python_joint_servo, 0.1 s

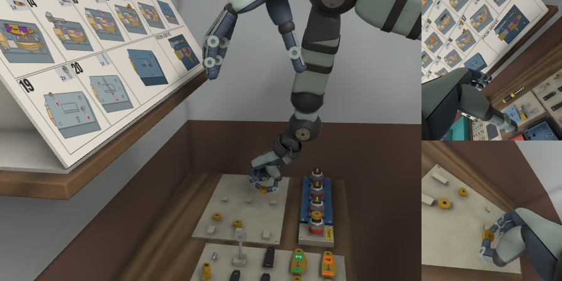R joints 116 4 -23 112 -4 29 25, 469 -388 859, 0 0 -100, 83 -56 0, 8, tips 15 24 90, 15 53 91, 5 37 56, -8 34 50. L joints 164 1 45 100 42 -30 7, 487 22 1233, 0 0 -100, -100 0 0, 81, tips 13 10 103, 18 -89 104, 3 -89 105, -11 -90 102. Torso joints 776. Base. Camera 494 501 1320, 10 -93 -34, -99 -9 -6
right.servo_j([2.027, 0.074, -0.396, 1.959, -0.068, 0.510, 0.431])
right.gripper.move(0.008)
right.move_thumb(0.015, 0.024, 0.090)
right.move_index(0.015, 0.053, 0.091)
right.move_middle(0.005, 0.037, 0.056)
right.move_ring(-0.008, 0.034, 0.050)
left.servo_j([2.865, 0.019, 0.793, 1.738, 0.730, -0.527, 0.114])
left.gripper.move(0.081)
left.move_thumb(0.013, 0.010, 0.103)
left.move_index(0.018, -0.089, 0.104)
left.move_middle(0.003, -0.089, 0.105)
left.move_ring(-0.011, -0.090, 0.102)
torso.move(0.776)
base.move(0.000, 0.000, 0.000)

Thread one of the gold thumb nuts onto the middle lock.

right.servo_j([2.104, 0.225, -0.596, 2.082, -0.511, 0.580, -0.182])
right.gripper.move(0.000)
right.move_thumb(0.015, 0.030, 0.088)
right.move_index(0.016, 0.046, 0.088)
right.move_middle(0.005, 0.037, 0.055)
right.move_ring(-0.008, 0.034, 0.049)
left.servo_j([2.864, 0.017, 0.792, 1.735, 0.730, -0.528, 0.114])
